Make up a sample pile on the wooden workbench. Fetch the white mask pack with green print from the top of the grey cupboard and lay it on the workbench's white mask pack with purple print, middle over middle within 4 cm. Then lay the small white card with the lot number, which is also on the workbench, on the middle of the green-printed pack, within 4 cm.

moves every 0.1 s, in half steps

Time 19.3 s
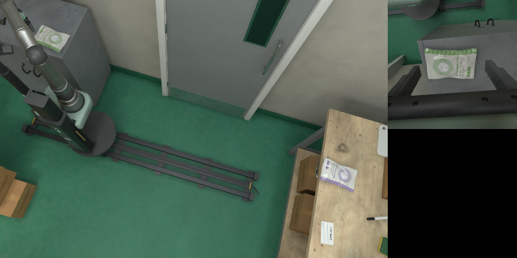C571 R270890540500600500404500529110e319843465

hold
R502510506500490500500
R505526516500476500500
R505534522500468500500
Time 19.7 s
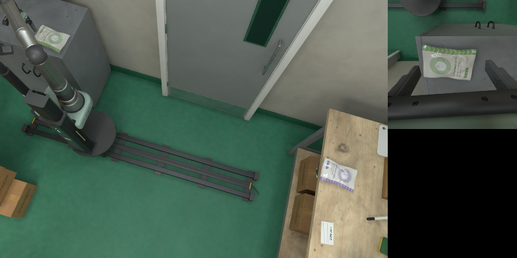C571 R270894542500600500401500517110e319843466

R505536522500466500500
R507536520500466500500
R507536522500464500500
R507536522500464500500
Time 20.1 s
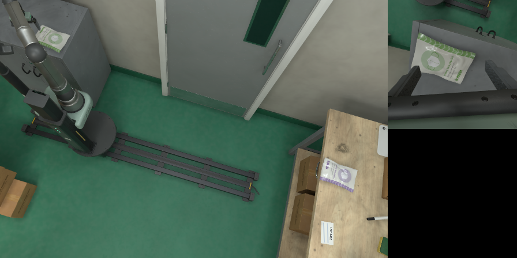C571 R272902547500600500401500489110e318843469

R507536522500466500500
R505534522500466500500
R505536522500466500500
R507538522502466500500
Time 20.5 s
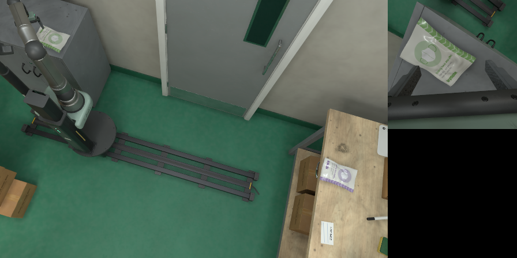C571 R273910552500600499407500463110e316843472

R507536522502466500500
R507534522500466500500
R505536522500466500500
R505536520500466500500
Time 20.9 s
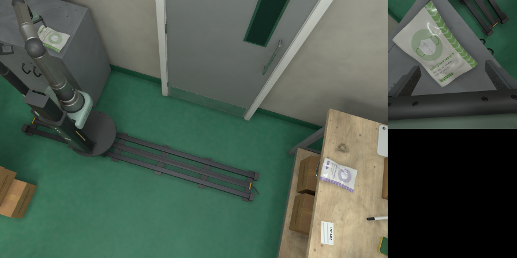C571 R275918557500600500420500440110e315844476

R507536522500466500500
R507536524500466500500
R507534520500464500500
R505536520500464500500
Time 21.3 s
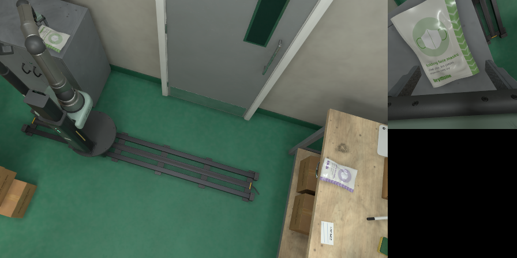C571 R276926561500600499440500420110e314845482

R507536522502466500500
R505536522502466500500
R505534522500466500500
R505526516500476500500
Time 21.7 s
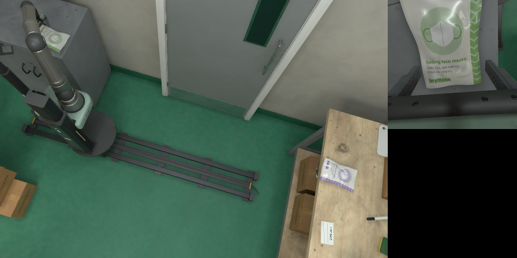C571 R277934566500600500462500408110e313847487

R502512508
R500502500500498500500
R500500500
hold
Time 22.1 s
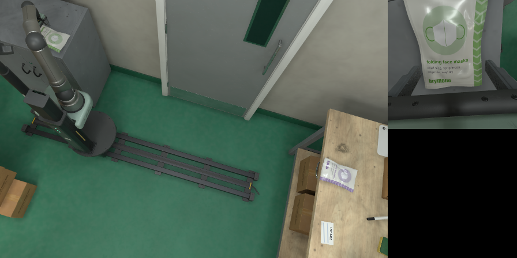C571 R278934567500600500464500407110e312847488

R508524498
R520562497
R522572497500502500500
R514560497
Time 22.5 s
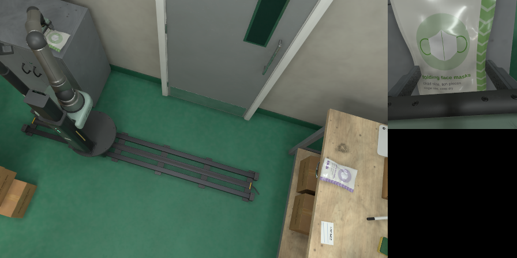C571 R281946566500600500463500407110e312848490

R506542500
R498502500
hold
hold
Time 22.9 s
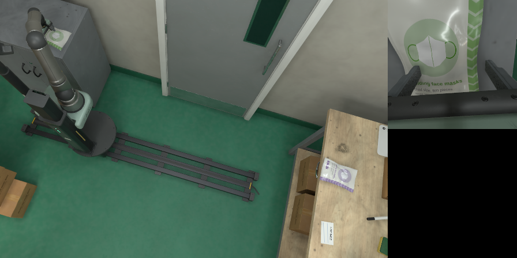C571 R281947566500600500463500407110e312849491

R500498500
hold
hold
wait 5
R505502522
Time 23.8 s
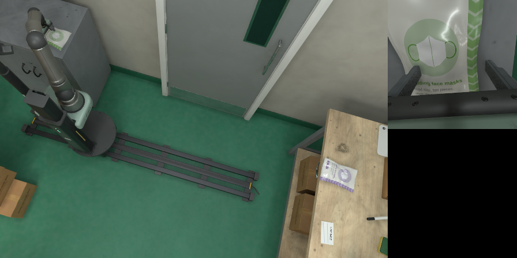C571 R281947566500600500463500407110e312849491

R510504540
R508514530
R502520508
R500518500
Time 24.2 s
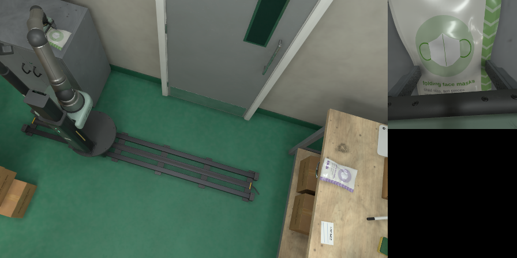C571 R283950572500600500463500407110e312851496

R500516500
R500514500
R500510500
hold
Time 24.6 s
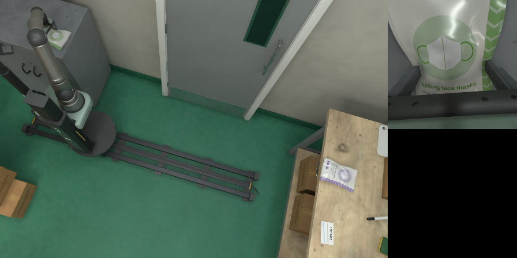C571 R283952572500600500463500407110e311851497

R500506500500500500494
hold
hold
R500506498500500500494
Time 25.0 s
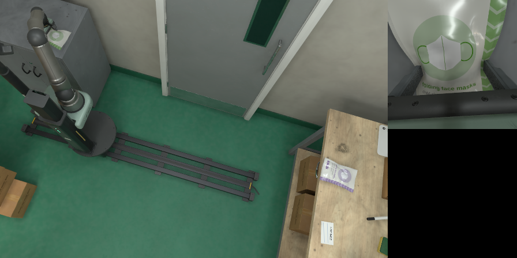C571 R283952572500600500463500407104e311851497

hold
R500504500500500500494
hold
R500506500500500500494
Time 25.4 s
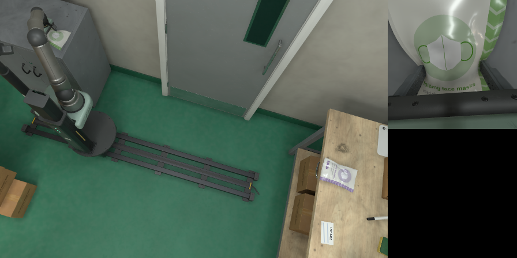C571 R283952572500600500463500407093e311851497

hold
R500504500500500500494
hold
R500506500500500500494
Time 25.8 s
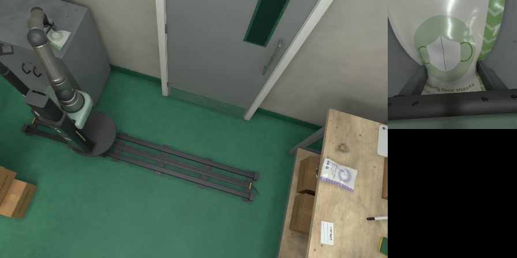C571 R283952572500600500463500407082e311851497

hold
R500506498500500500494
hold
R500506498498500500494
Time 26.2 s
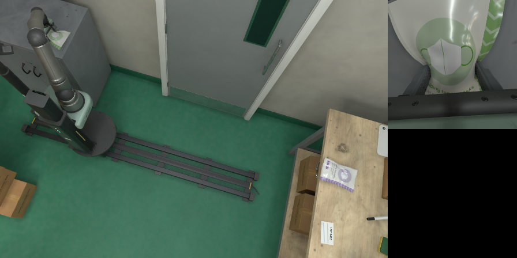C571 R283952572500600501463501407073e312851497

hold
R500506498498500500494
hold
R498506498498500500494
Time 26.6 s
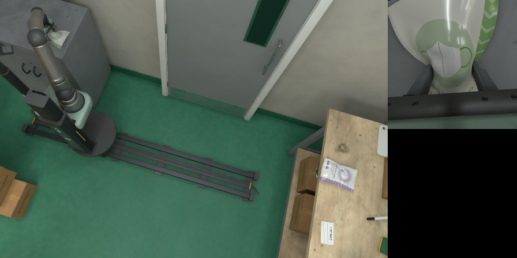C571 R283952572500600501463501407064e312851497

hold
R500506498498500500494
R500506498
R500506498498500500494
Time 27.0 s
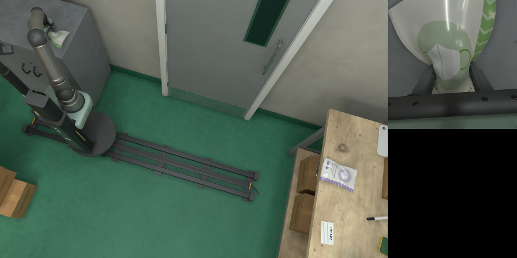C571 R283952572500600501463500407055e311851497

hold
R500506498500500500494
hold
R500506498498500500494
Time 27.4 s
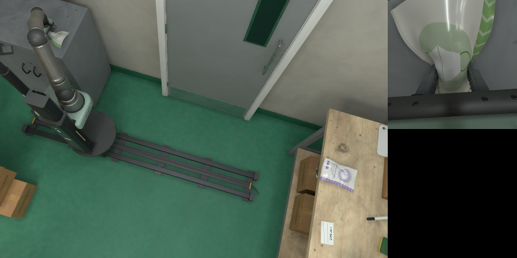C571 R283952572500600501463501407046e312851497

hold
R500506498498500498494
hold
R500506498498500500494
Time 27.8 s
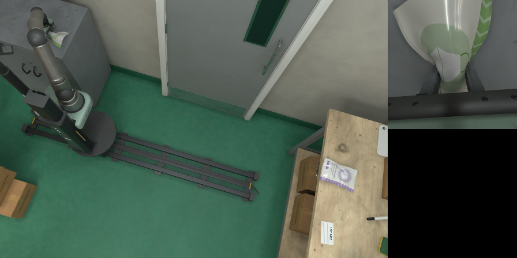C571 R283952572500600500463501407038e311851497

hold
R500506498500500500494
hold
R500506498498500500494
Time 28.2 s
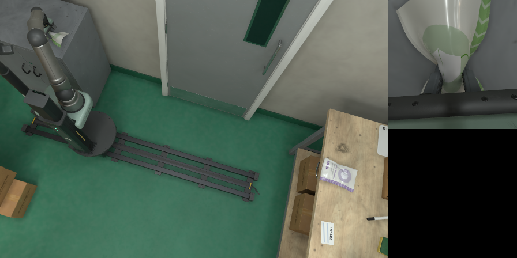C571 R283952572500600501463501407030e311851497

hold
R500506498498500500494
hold
R500506498498500500494
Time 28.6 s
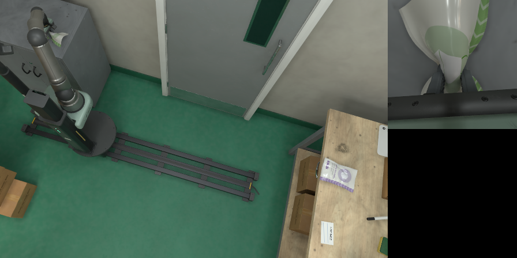C571 R283952572500600501463500407023e311851497

hold
R500506496500500500494
hold
R500508498498500498494
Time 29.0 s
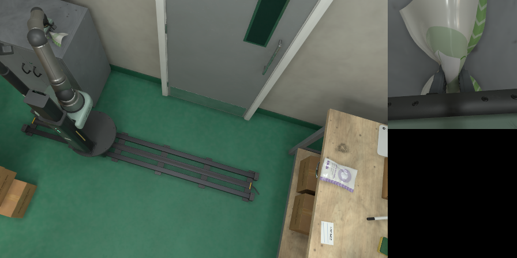C571 R283952572500600501463501407017e312851497

R500502498
R500470498498504500500
R502438496498510500500
R504422494500520500494
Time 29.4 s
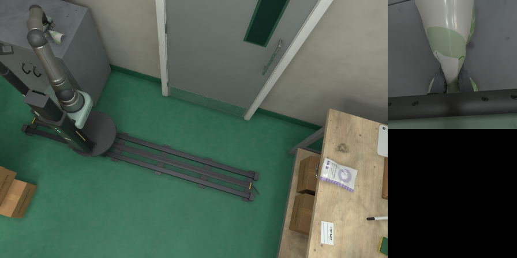C571 R283945571500600500460500408015e312850494

R503422490500528500500
R505424484500530500500
R507428478500530500500
R508430471500530500495
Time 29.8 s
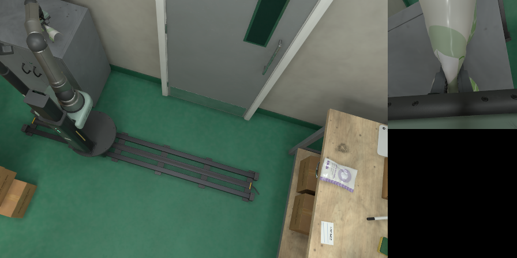C571 R284928568500600501441500420014e314846486

R508438471498528500500
R505462482498518500500
R502488496500506500500
hold
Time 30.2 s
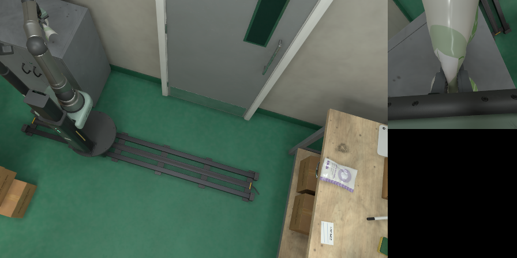C571 R285919564500600500430500429014e316845480

hold
hold
hold
hold
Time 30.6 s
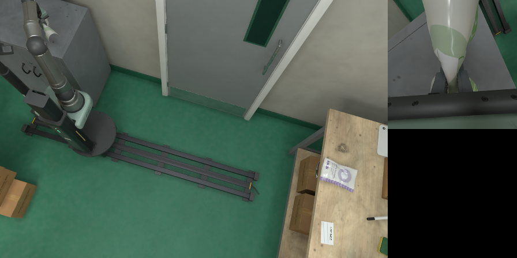C571 R285919564500600500430500428014e316845480

B500499499
B500497496
B500495493
B500493491
